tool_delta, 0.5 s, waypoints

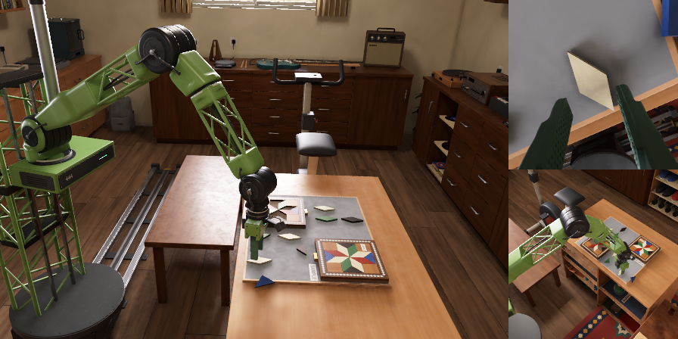R 22 792 1088, 0 100 0, -29 0 -96, 44. Base. Camera 831, 1 42 91, 100 -2 0

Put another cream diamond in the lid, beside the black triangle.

R509502518500500500501 B500500500
